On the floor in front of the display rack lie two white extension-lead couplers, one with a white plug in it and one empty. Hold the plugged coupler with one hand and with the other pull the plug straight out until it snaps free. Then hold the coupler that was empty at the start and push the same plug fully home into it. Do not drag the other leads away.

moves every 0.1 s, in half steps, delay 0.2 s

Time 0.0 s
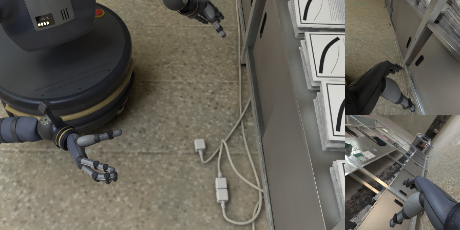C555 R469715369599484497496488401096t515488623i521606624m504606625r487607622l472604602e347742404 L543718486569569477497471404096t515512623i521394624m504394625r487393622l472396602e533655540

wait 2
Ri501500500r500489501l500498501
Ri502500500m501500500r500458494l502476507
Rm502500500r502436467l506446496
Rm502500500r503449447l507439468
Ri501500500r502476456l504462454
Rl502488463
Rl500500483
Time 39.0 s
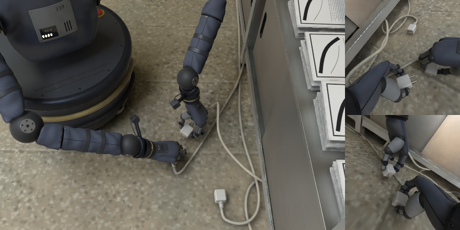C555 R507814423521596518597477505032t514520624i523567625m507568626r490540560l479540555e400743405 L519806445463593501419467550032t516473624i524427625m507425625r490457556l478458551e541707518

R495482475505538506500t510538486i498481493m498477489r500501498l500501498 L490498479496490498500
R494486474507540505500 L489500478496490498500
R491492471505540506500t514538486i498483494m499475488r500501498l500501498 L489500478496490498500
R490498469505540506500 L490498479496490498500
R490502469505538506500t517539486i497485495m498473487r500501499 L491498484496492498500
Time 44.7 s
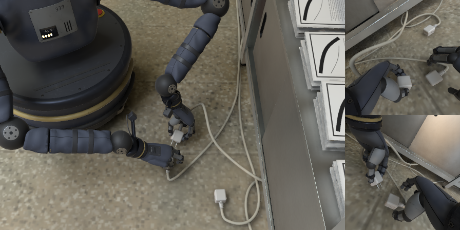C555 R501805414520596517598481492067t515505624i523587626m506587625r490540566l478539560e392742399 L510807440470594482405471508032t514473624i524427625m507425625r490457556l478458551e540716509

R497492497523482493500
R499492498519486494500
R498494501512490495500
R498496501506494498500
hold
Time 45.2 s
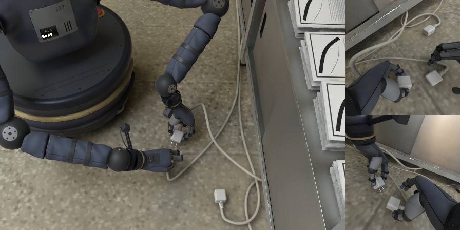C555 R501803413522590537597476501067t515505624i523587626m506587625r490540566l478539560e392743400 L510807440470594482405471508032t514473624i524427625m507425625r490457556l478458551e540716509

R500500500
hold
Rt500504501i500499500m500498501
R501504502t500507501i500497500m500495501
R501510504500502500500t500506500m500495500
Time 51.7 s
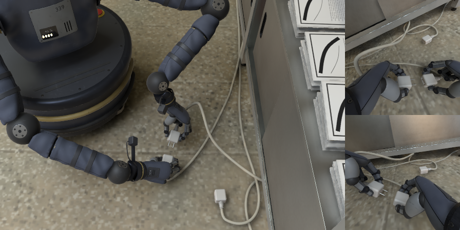C555 R502809414525571567595495470032t514522624i523570625m506569625r490543556l478541551e396749408 L507800435475593472403475502032t513473624i524427625m507425625r490457556l478458551e540716505

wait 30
Rt505537486
hold
hold
hold
hold
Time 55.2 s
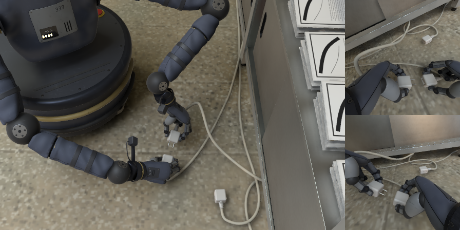C555 R502810414524571566595495470032t515522624i523570625m506569625r490543556l478541551e396749407 L507800435475593472403475502032t513473624i524427625m507425625r490457556l478458551e540715505

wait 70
Rm500480491
hold
hold
hold
hold
hold
hold
R500498500503500503500 L497502497499498496500
R502498499502500506500 L494506492498496494500
R502500499503500510500 L491508489496496493500
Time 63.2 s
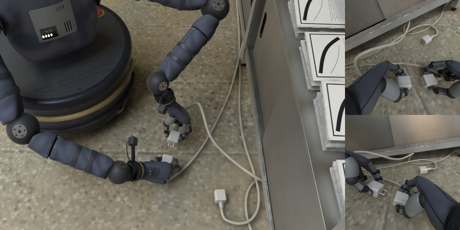C555 R502810414524571566595496470032t515522624i523569625m507569625r490543556l478541551e396749407 L507800435475593472403475502032t513473624i524427625m507425625r490457556l478458551e540716505

R500500500503500513500e516478491 L492508488497496490500
R500500500503500510500 L491508489497498490500
R502498499502502509500 L492506494496498493500
L496502495
L499500498
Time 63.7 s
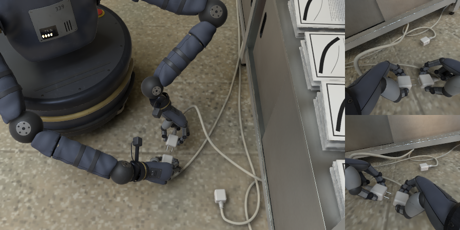C555 R502810414518570569595505470032t514522624i524569625m507569625r490543556l478541551e399745406 L505802432481593469402481502032t513473624i524427625m507425625r490457556l478458551e538719500

Rt508538486i498482495
hold
hold
hold
hold
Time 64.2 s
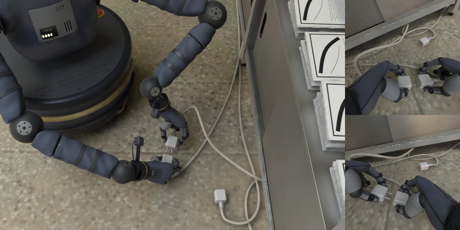C555 R502809414517571569595507470032t515522624i524569625m507569625r490543556l478541551e400745406 L505803431482593469402481502032t513473624i524427625m507425625r490457556l478458551e538719500

hold
hold
hold
hold
hold
Rt508538485
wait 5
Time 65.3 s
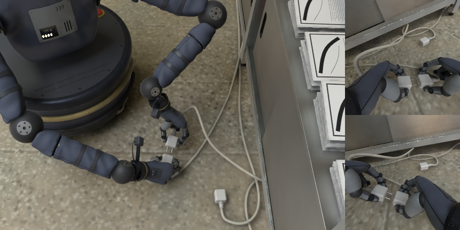C555 R502809414517571569595507470032t516522624i524569626m507569625r490543556l478541551e400745406 L505803431482593469402481502032t513473624i524427625m507425625r490457556l478458551e538719500

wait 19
R500500500 L499500498
L497500497
R500500503 L499500496
L499500496
L498500494
R500498500 L497500497
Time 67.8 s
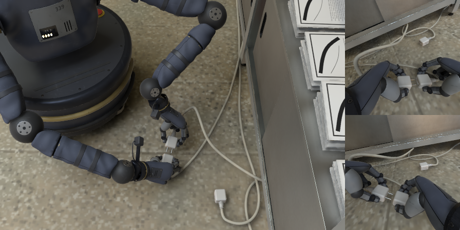C555 R502810415517571569595507470032t516522624i524570626m507569625r490543556l478541551e400745406 L505803431482593469402481501032t513473624i524427625m507425625r490457556l478458551e537720499

L499502498
R501498502 L499504498
L499504498
L499504498
hold
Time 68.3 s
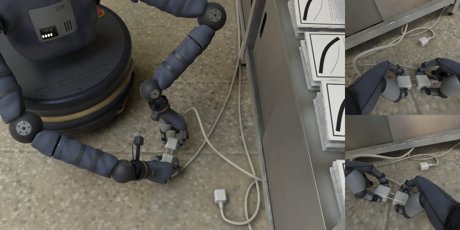C555 R502810415517571569595507470032t516522624i524570626m507569625r490543556l478541551e399745406 L505804430482593468402481501031t512472623i524427625m507424626r490457556l478458551e537720498

R501498502 L497502497
R501496502e500496494 L495500494
R501496502e500496494 L495500494
Re503496497 L496500495
hold
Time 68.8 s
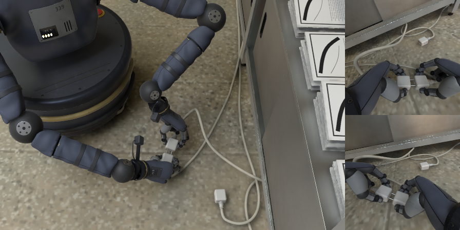C555 R502810415517571569595507470032t516522624i524569626m507569625r490543556l478541551e399744406 L505804429482593468402482501031t510471623i524427626m508423626r490457556l478458551e537721497

hold
hold
R502498506 L495502494
L495504491
R502496506 L495504488
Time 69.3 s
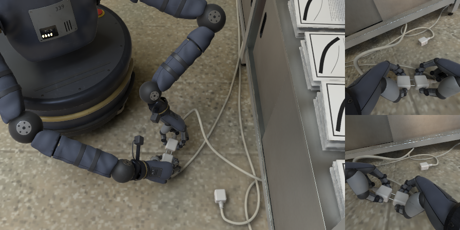C555 R502809415517571569595507470032t516522624i524569626m507569625r490543556l478541551e399744405 L505804428482593468402482501031t510471623i524427626m508423626r490457556l478458551e537721497

R502494509 L494504487t510467486m498524492
R503494510t510538485 L493504485
R503496510 L494504487
R503496510 L494504487
R505496512 L494504484
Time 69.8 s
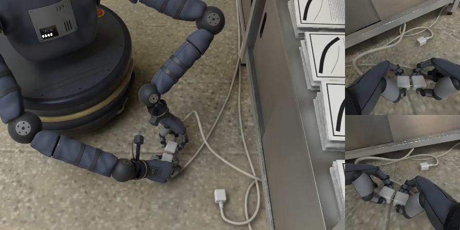C555 R502809415517571568595507469032t516522624i524569626m507569625r490543556l478541551e399744405 L504805426482593469402482501031t509471623i524427626m506422626r490457556l478458551e536721495

R505494515 L493504482
L493504482
hold
hold
hold
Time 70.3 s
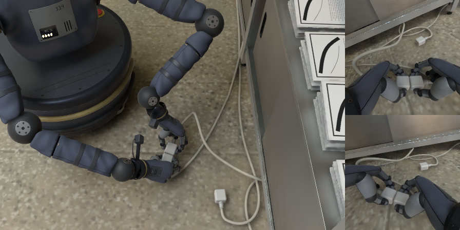C555 R502809415517571568595507469032t516522624i523569626m507568625r490543556l478541551e399744405 L504806425483593469402482500031t508470622i523427625m506422626r490457556l478458551e535722493

R505494515 L496498495
R505496512 L498496501
R504496507 L500496506
R501498504 L498496507
L498496507
R500500500t504538485m498482492 L501498507
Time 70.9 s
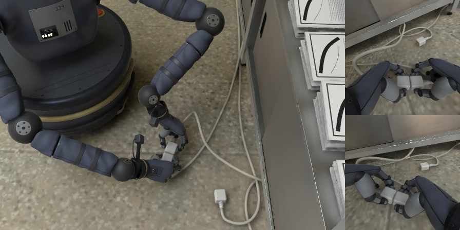C555 R502809416517571568595507469032t518522624i524569626m507568625r490543556l478541551e399744405 L504805426483593468402482501031t509471623i524427626m506422626r490457556l478458551e536722494

L501498507
R499502496 L500498506
hold
hold
R499500496t502538485m500483493
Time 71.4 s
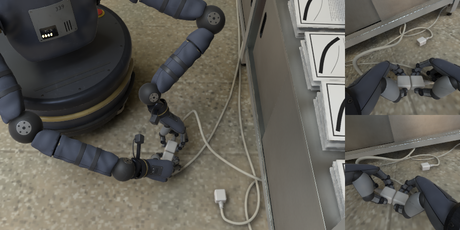C555 R502809416517570569595507470032t519522624i524569626m505568625r490543556l478541551e399744405 L504805427482593468402481501031t511471623i524427626m507423626r490457556l478458551e536721496

hold
R499500496500500500500t500529491i499486496m500487495
R499500498t500510498i500495499m499495499 L498500501
R500500503t500499500i500501500m499501500 L500500500500500500500
Rt500498500i500502500m499502500 L500500500
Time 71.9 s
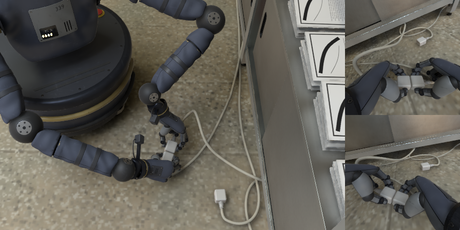C555 R502809416517570569595507470032t519522624i524569626m506568625r490543556l478541551e400744406 L504805427482593468402481501031t511471623i524427626m507423626r490457556l478458551e536721496

R500498500t501497500i500503500m500503500
R496492493t501497500i500504500m500504500
R493482485t499490500i500511500m500512500r500498503l500499501
R488470474t497489500i500513500m501514500r500499503l501498505 L500498500
R483458462t497492500r500498507l500499504
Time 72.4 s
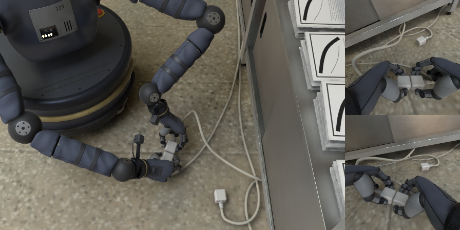C555 R502808415517570569595507470041t519517625i524574626m505573625r490543556l478541551e399744405 L504805427481593468402481502031t511471623i524427626m507423626r490457556l478458551e536721496

R481444450t497497500i500504500r500500504 L503498503499494498500
R478436443r500500504l500500502e472462455 L508496506497490497500
R478432440r500500502 L515496511499484496500
R479434442r500500502l501500502 L519494516499480496500
R483440449r500500502l501500502 L524494519496474495500
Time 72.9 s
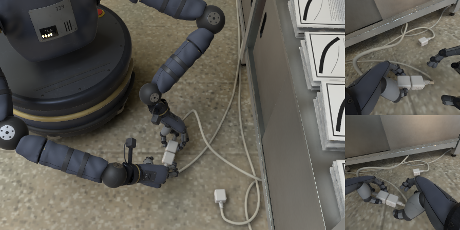C555 R497794403517571569595507470062t515508625i524586626m506585625r490541563l478540556e393737396 L505805427483593467402481498031t511471623i524427626m507423626r490457556l478458551e536722496

R485448455 L529496522494468492500
R491464468r500499501 L532498525495466491500
R493478480l500500501 L532498525495466491500
R497490490r500499501 L534500524492466491500
L534502524491466489500
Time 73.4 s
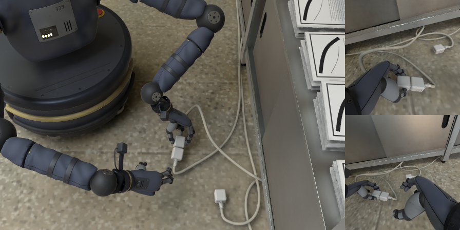C555 R493781392517570569595507470062t515508625i524585626m506585625r490541566l479540558e388730389 L513805432495592461404484475031t509471623i524427626m507423626r490457556l478458551e536723499

R501498502l501499501 L533504527491468489500
L535506528490468488500
L532508528490472488500t511465486i498521494m499524491
L531508527491476487500
L522506523494480490500
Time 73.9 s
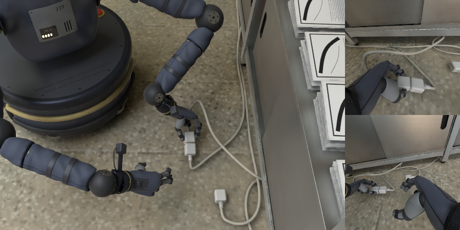C555 R493780391517570569595507470062t515508625i524585626m506585625r490540566l479539560e388729389 L522806437513588454413488453031t508472623i524429626m507424626r490457556l478458551e536725502

L514504517496486493500t511463485m497524491
L509502511498492494500
hold
hold
hold
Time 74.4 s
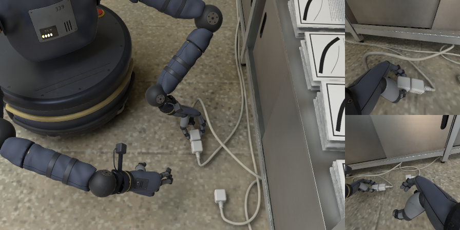C555 R493780391517570569595507470062t515508625i524585626m506585625r490540567l479539560e388729389 L526807440522585451417490445031t506473623i525430626m507424626r490457556l478458551e535727504

L502500509497494497500
L505506512493492495500e500500500
L507512515488490495500e502494493
L507516515485490495500e505484478
R500500500 L506520516485490495500e503480463
L509520516486492493500e501480457
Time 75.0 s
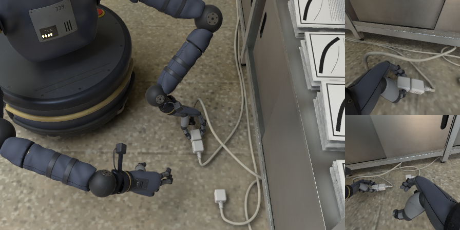C555 R492780391517570569595507470062t515508625i524585626m506585625r490540567l479539560e388729389 L527809441525582448418489444031t506473623i525431626m507424626r490457556l478458551e535727503

L507518515490492495500e498488467
L505514512495494497500e496496477
Le497500487
L501502507t513462485i497519494
hold
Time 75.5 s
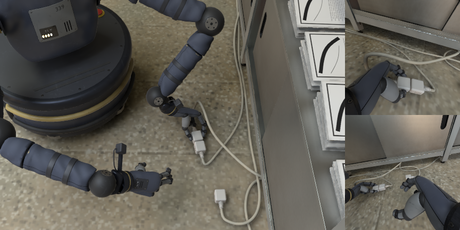C555 R492780391517570569595507470062t515508625i524585626m506585625r490540567l479539560e388729389 L529814443529575441420485442031t505473623i525431625m507425626r490457556l478458551e535723495

hold
L501502504t513466488i497516495m499521492r500501500l500501501
L500504503t511485497i498504499m499509497r500501502l501502502
Lt509508501i499489500m499496499r500501505l501501505
Lt508517501i499485500m499491499r500502506l501502505
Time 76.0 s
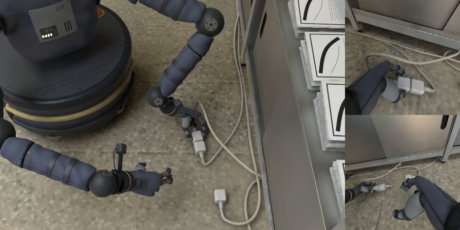C555 R492780391517570569595507470062t515508625i524585626m506585625r490540567l479539560e388729389 L529814443529575440420485442031t505474623i525432625m507425626r490457556l478458551e535723494

Lt508519501i499485499m498492498
Lt504514500m499494499r500500503l500500502
Lt502504500i500497500m499498500r500500502l500500502
Li500501500r500500502
Lm500501500r500500502l501501502
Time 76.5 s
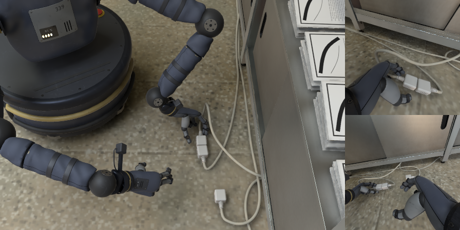C555 R493780391517570569595507470062t515508625i524585626m506585625r490540567l479539560e388729389 L529815444531575441421486441062t515491624i524414625m506415625r490459563l479461557e535723494

Lr500500502
L500492500r500501501
L496482501502498499500r500501501l500500501
L493464504506498500500
L488442505508500501500
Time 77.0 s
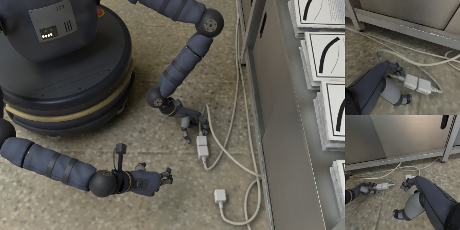C555 R492781391517570569595507470062t515508625i524585626m506585625r490540567l479539560e388729389 L529814443531575441421486441061t515491624i524415625m506415625r490459566l479461559e535723494

L481424503514500501500m501501500
L476412502518498500500m500501500
L472412501521500500500
L473420499521500500500e504462480
L477438498517498501500e502468477
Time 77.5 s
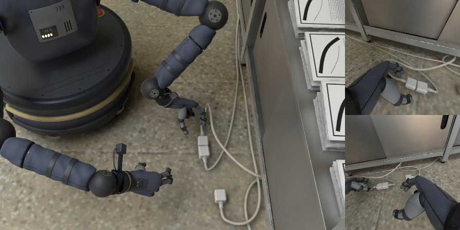C555 R492780391517570569595507470062t515508625i524585626m506585625r490540567l479539560e388729389 L525798445531580449421492439061t515491624i524415625m507416625r490460566l479461560e538715495

L483456499511498501500
L492476499507500499500
L496490498
hold
L500500500
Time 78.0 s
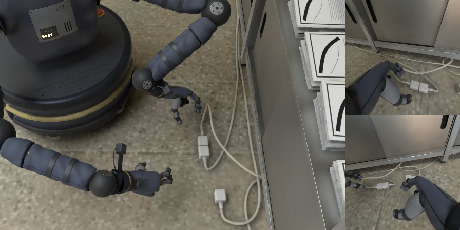C555 R492780391517570569595507470062t515508625i524585626m506585625r490540567l479539560e388729389 L520783445531587461422500438061t515491624i524415625m506416625r490460566l479461560e539708491

hold
hold
hold
hold
hold
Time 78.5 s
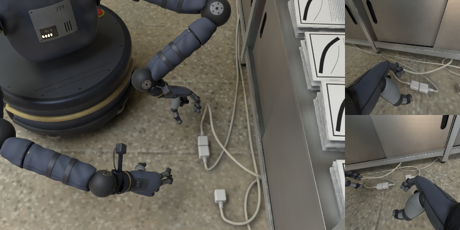C555 R492780391517570569595507470062t515508625i524585626m506585625r490540567l479539560e388729389 L520783445531587461422500438061t515491624i524415625m506416625r490460566l479461560e538708491

hold
hold
hold
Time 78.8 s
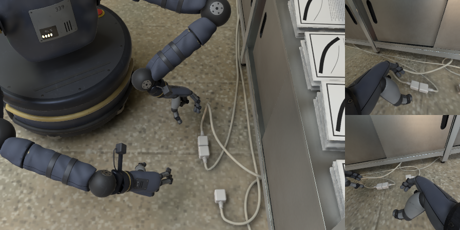C555 R492780391517570569595507470062t515508625i524585626m506585625r490540567l479539560e388729389 L520783445531587461422500438061t515491624i524415625m506416625r490460566l479461560e538708491

hold
hold
L500500500
done
